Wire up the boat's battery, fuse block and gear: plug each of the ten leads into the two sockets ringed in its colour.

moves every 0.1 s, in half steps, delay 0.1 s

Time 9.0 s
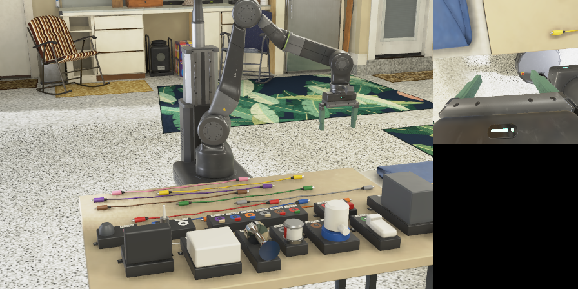C517 R605643750500600500404500473110e525543773

R498532501e498540501
R498520501e494532500
R497508499e496516500
hold
hold
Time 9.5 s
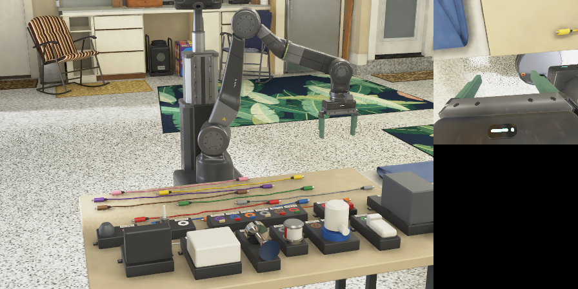C517 R605649750500600500404500473110e524551773

hold
hold
R477494485503496501460
R452490472505490502460
R428494455510482503460
R414504446515474505500
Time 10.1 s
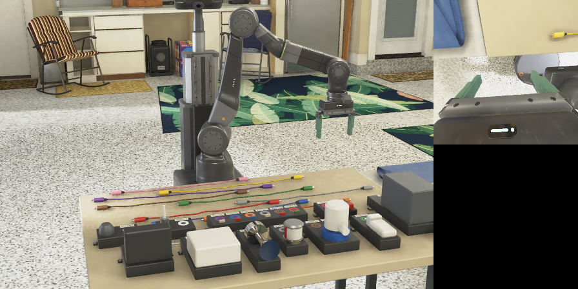C517 R600648747499600502405500470110e521550772

R405508439518468508500
R399508435520464512460
R394510432519462514460
R394510432517462515469
R392512433517464515500
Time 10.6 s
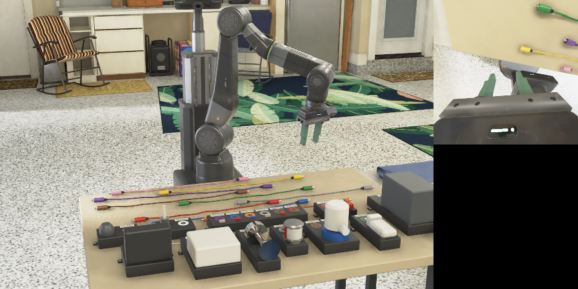C517 R574650730489598517418500442035e514549767

R394512432516464518500
R394510432514462518500
R394512432512462519500
R394512432511462522500
R394512432511460522500
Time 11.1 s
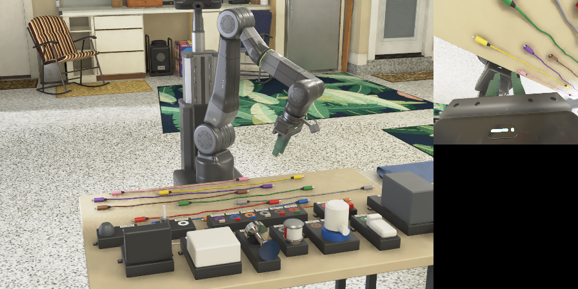C517 R545653712467592523443501418025e515550759

R394512432509462522500
R393512431507462523500
R395512430505460524500
R394512432503460525500
R395512432501462523500
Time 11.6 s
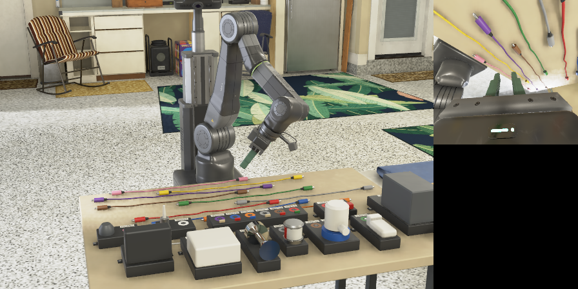C517 R516657693443581515475501403025e517553749

R395514432501462523500
R395516432499460524500
R397516431496460523500
R406516436495464521500
R418520444495470519500
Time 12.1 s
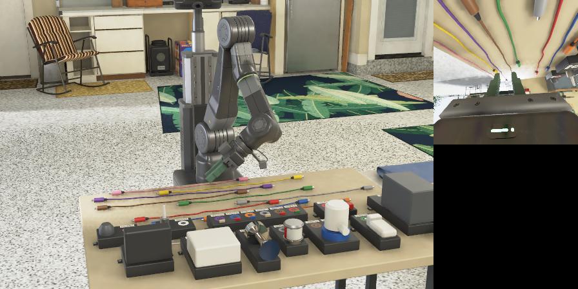C517 R487661674426567493511501401025e514556738

R441528459495476515500
R464532474497484508500
R484520487497492503500
R497506497
hold
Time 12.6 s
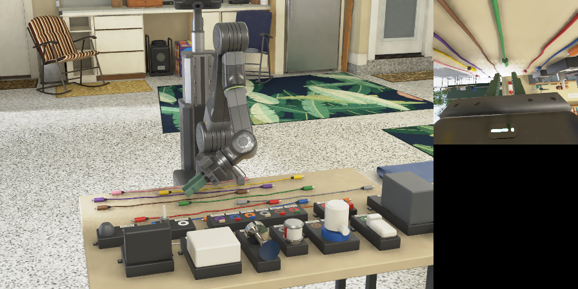C517 R473668665422558477528500404025e510559728

hold
hold
R493516498
R486534497
R490536497
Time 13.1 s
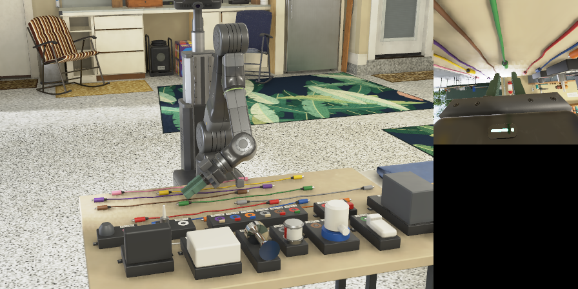C517 R472670664422558477528500404025e510560727

R497526499
R501512502
hold
hold
R498498501500498500476
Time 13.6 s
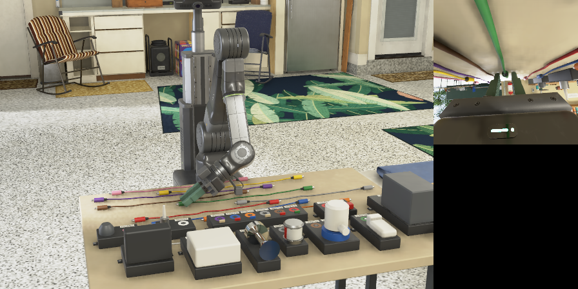C517 R471675664422558477528500404025e510563722

hold
hold
R501500502
hold
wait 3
R508476499500502500500
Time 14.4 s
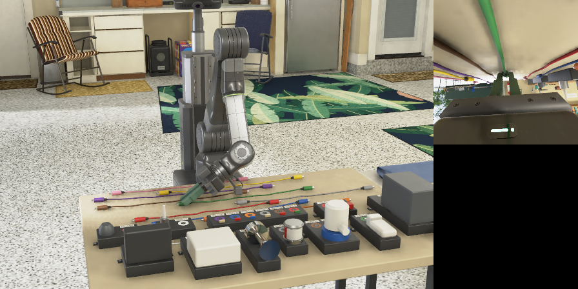C517 R471675664422558476529500404013e510563722

R519454493500504496500
R543454479505508485500
R570466466507512474500
R591476458507518463500
R600480454508520456500
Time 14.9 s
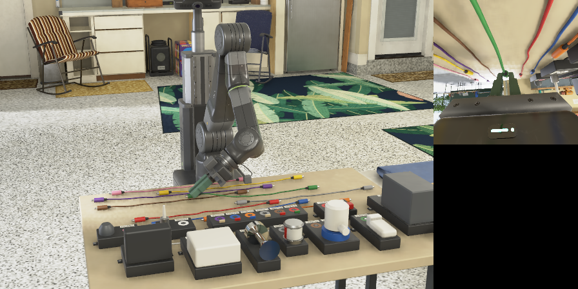C517 R481666659427566482524500403013e512559728

R604484452508520454500
R604486452505522453500
R602488453502522452500
R601488451501522452500
R601488451499522453500
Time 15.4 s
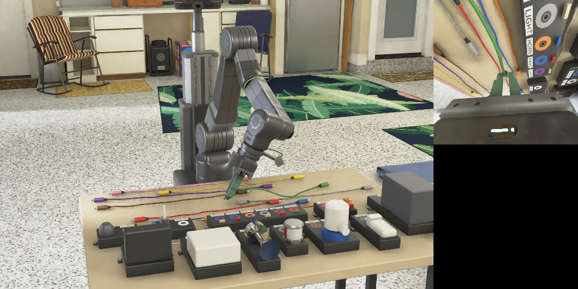C517 R509662646460592498504500400013e516562725

R601490451498522451500
R602490453496522452500
R601490451492522454500
R601492451490522452500
R601492451490522452500
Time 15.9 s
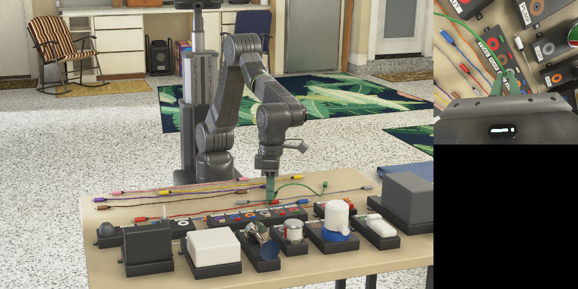C517 R538659632503600499483500401013e519567717

R601494451488524453500
R599496450485524456500
R590500456484522459500
R579504460486518465500
R555516472490512476500
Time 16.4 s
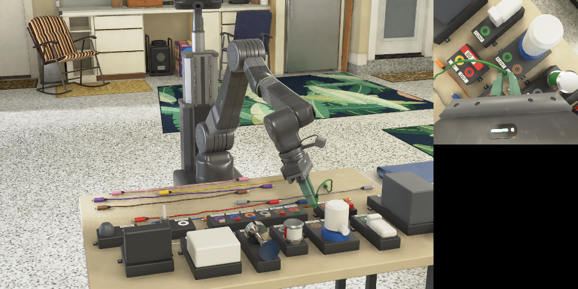C517 R566658619542589483464500407013e522571713

R532528483494508485500
R512520493
hold
hold
hold
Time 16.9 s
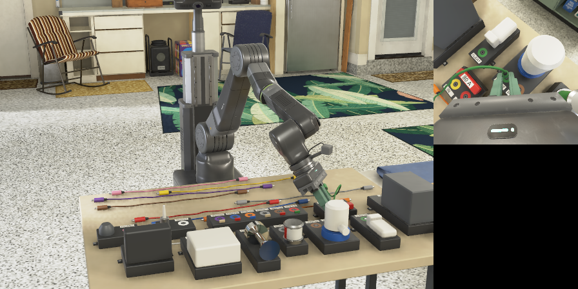C517 R575662614552582476458500409013e524574710

hold
hold
hold
R497498503
hold
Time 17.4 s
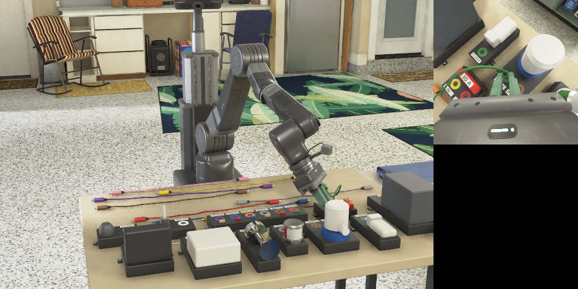C517 R575662614552582476458500409013e524574710

hold
hold
R498508501
R498516501
R498518501
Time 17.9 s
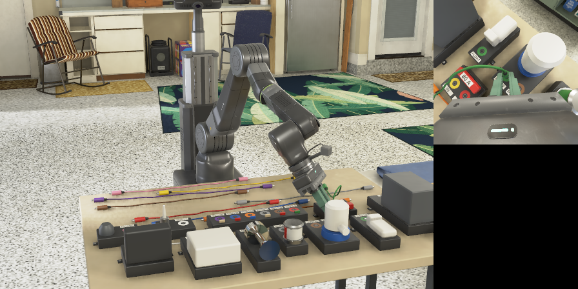C517 R575663614552582476458500409013e524574710

R499516503
R499518503
R499520503
R499524503
R499528503
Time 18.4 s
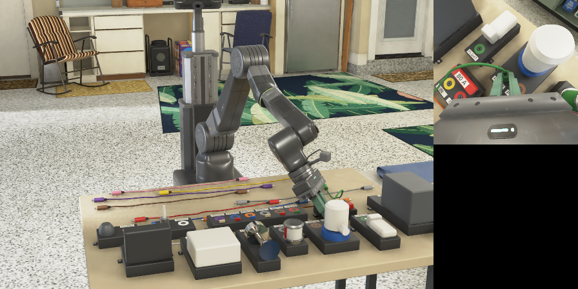C517 R575667614553581475458500409013e524575709

R499524503
hold
hold
R499510503
R499500503503500503511
R499498503
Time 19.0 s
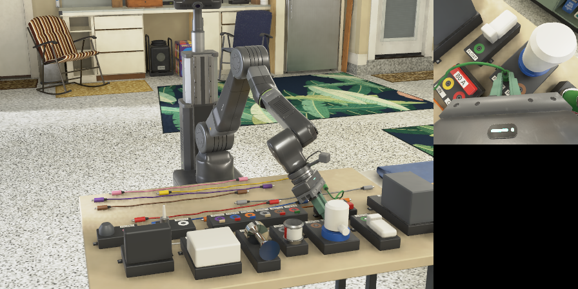C517 R575667614553581475458500409013e524575708

R499496503
hold
hold
hold
hold
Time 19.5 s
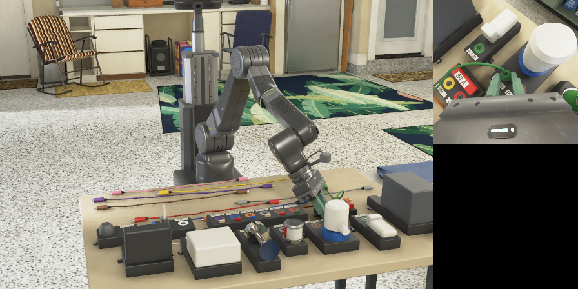C517 R575667614552582476458500409024e524575709

hold
R485476510502504506500
R472454522504510511500
R477452550511520522500
R490468577520530533500
R505480595528538538500
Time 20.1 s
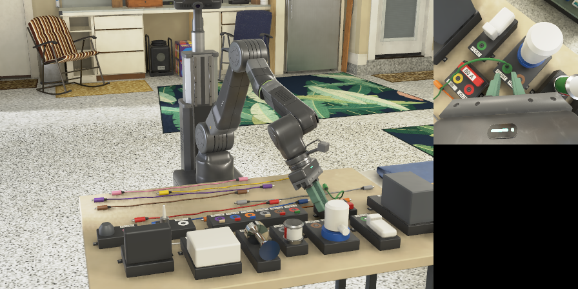C517 R570660619543587476451500413024e524570716

R513492603531540539500
R517502607534540538500
R519504609537542535500
R523508607540542531500
R525510606543540528500
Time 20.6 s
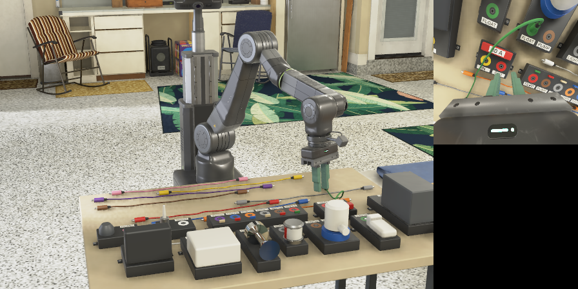C517 R574658647504600496422500437024e533566727

R526512608546540525500
R526512608549540521500
R526512608550542517500
R525514606550540512500
R523514601549538509500
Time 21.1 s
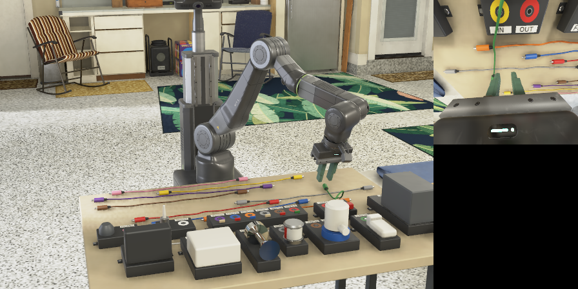C517 R581661675489591539404500472024e542571725

R522518588545534506500
R515528565533526502500
R509534539522516500500
R504522520511508500500
hold
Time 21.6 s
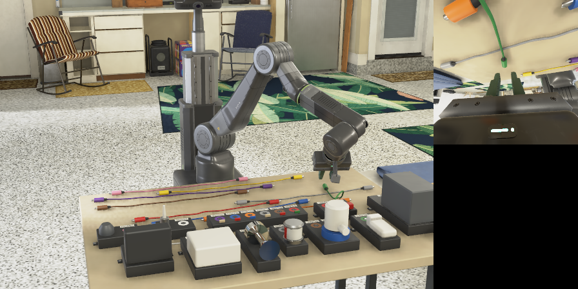C517 R586668695499572569400500498024e544575722

hold
hold
hold
R499518503502500499500
R497534503503500497500
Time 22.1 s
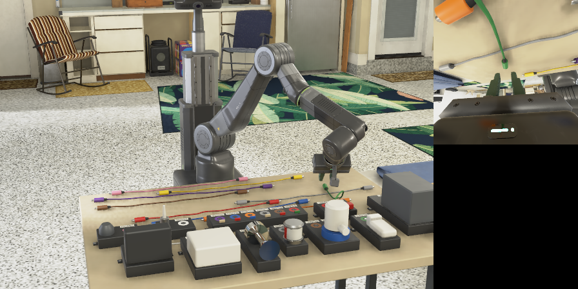C517 R586669696499571570400500499024e545575722

R497534503
R496522501500500500500
R498510501
hold
hold
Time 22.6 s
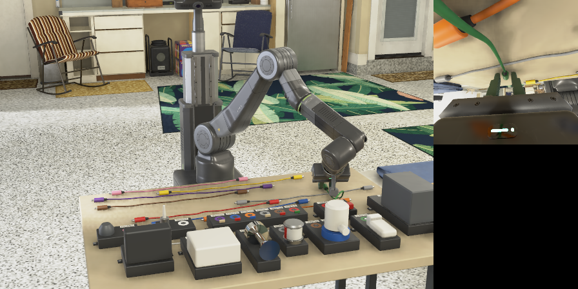C517 R586676696500570571400501499024e546578719

R499500503500500500476
hold
hold
hold
R498498501
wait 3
R499474498496500500500
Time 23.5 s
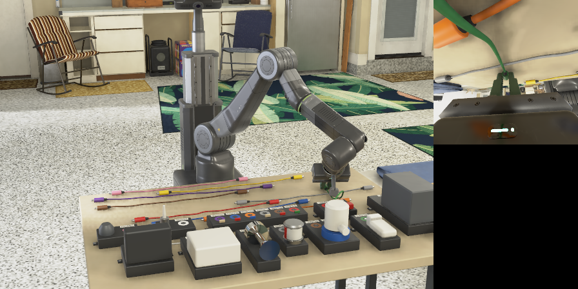C517 R586676696500570571400500499013e547579719

R501448491489500500500
R505440468474498500500
R509444441459498499500
R511450420448498499500
R513456409444498499500
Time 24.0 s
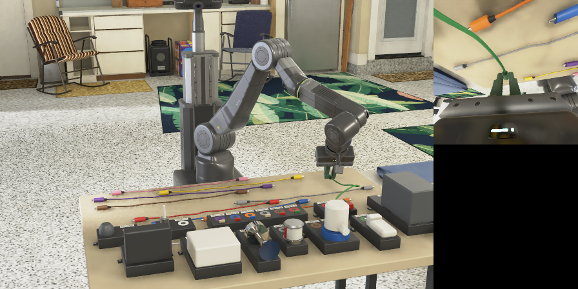C517 R588663687500585552400501498013e543572725

R516462403441498498500
R517468401439498498500
R516476399439498498500
R518482398441496498500
R519490396441496498500
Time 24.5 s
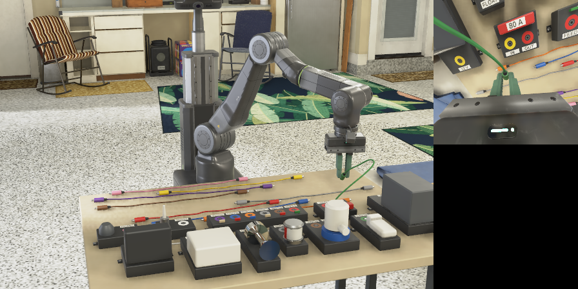C517 R592654659501600500400501496013e541568731

R516500395441498498500
R516508395440498496500
R515512397440498496500
R515518408445498496500
R514524421451496496500
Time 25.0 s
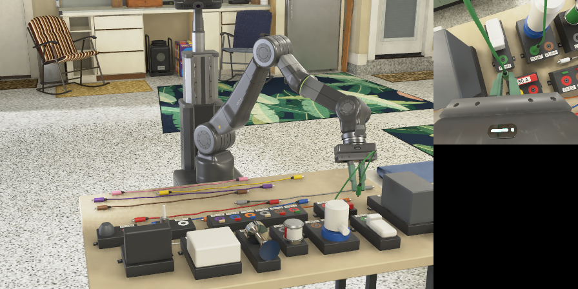C517 R598655631504585448400500494013e544570730

R509534447464496497500
R503540471480498497500
R500528489
R497508499497500499500
hold
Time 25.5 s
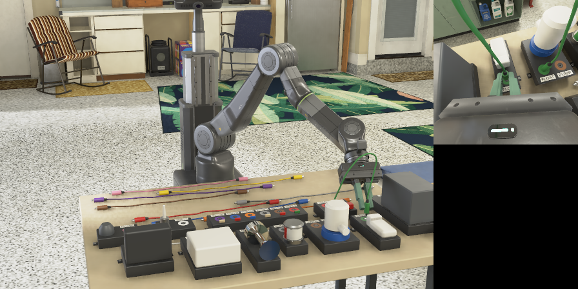C517 R600663620506572431400501492013e548576724

hold
hold
hold
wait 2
R498504501
R497510499
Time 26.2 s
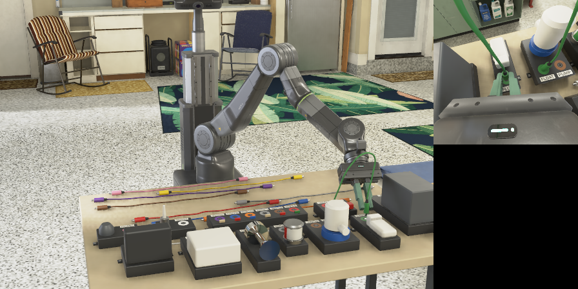C517 R600663620506572430400501492013e548576724

R497514499
R498514501
R498516501
R496520501
R498524501
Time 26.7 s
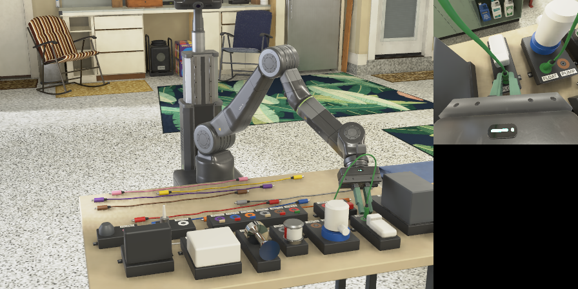C517 R600666620506571430400501492013e548577722

R498530501
hold
R498524501
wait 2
R498510501
R498500501504500500511
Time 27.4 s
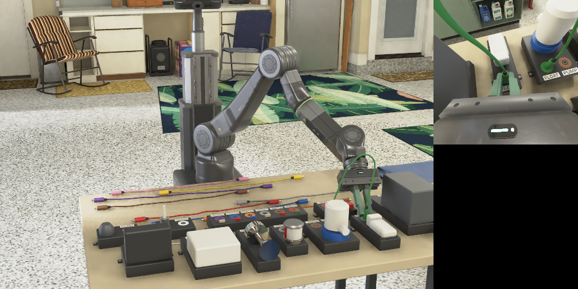C517 R600668620506570429400501492013e549578722

R498496501
hold
hold
hold
hold
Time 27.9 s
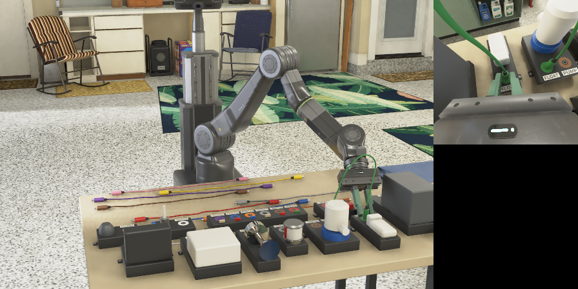C517 R600667620506571430400500492024e549578722

hold
hold
hold
R496498501
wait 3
R495478519504504500500
R489456537511512500500
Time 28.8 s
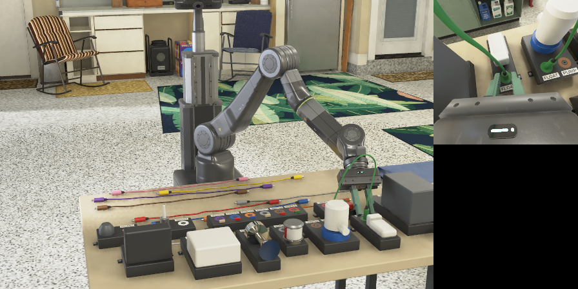C517 R600667621506572431400500492024e548578722

R472444537525524499500
R455448527538534498500
R439452515545540495500
R429452506550542491500
R422454499551542488500
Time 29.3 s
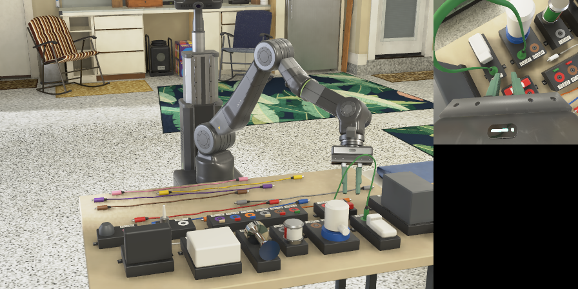C517 R589653627492589456402502520024e545573726

R420458493550544485500
R419462491546544480500
R418466487544544476500
R415472486543544472500
R414486484539544469492
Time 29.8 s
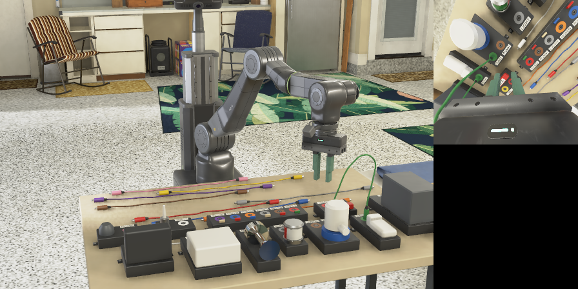C517 R568643625502600501419501558024e535577713

R419506487536544466500
R429530489533542463500
R451554491529542460500
R474572495526542457500
R489576500521540460500
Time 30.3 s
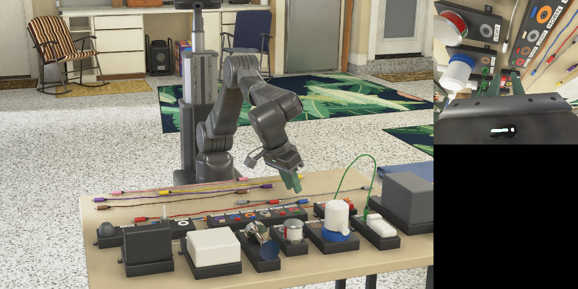C517 R550651621541588523449501586024e518581700

R496570501516536464500
R500560500510528472500
R500552500506518483500
R501530502501508491500
hold
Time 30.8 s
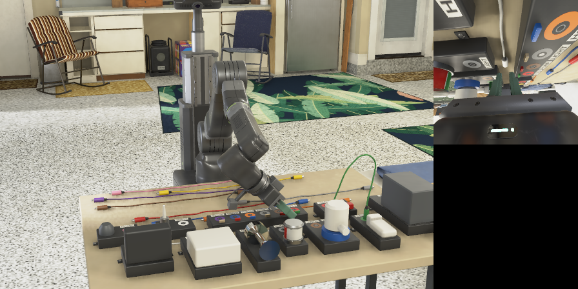C517 R550668621568571519474500596016e508584695

hold
R501498502
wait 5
R501498502
R503498503
hold
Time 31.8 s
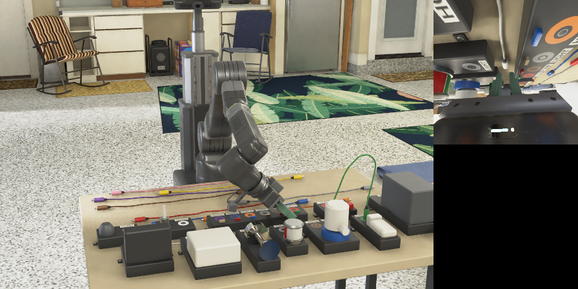C517 R550668621568571518474501596016e508584695

R501500502
hold
hold
R499506503
R500514504
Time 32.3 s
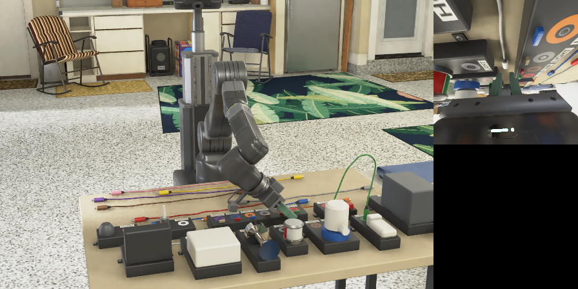C517 R550669621568571518474501596016e508585695

R501520504502502499500
R501520502
R501516502
R499512503
hold
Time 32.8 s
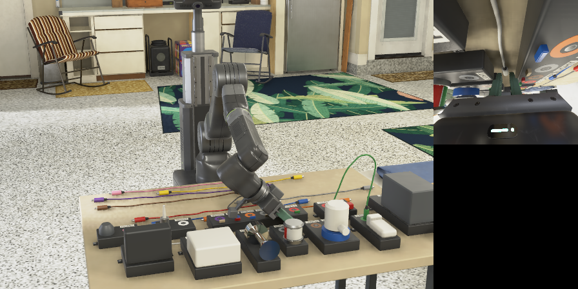C517 R550673621569570518475500597016e508586693

hold
R501502502
R501498502
R500498504
hold
R500502504
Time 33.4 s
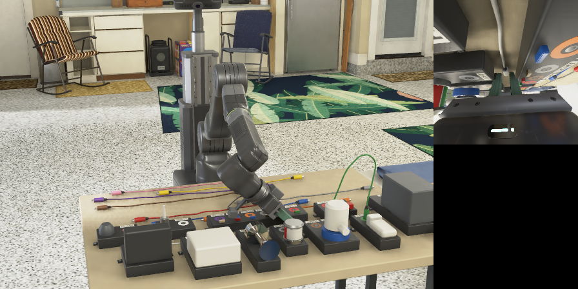C517 R550673622569570518475500597016e508586693

R499506503
hold
R501500502
hold
hold
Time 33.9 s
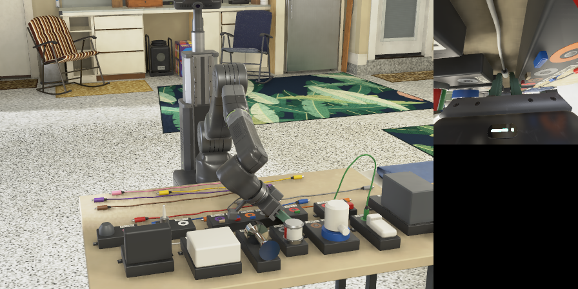C517 R550674622569570518474500597016e508586693

R499502503
R499504503
R501506502
hold
hold
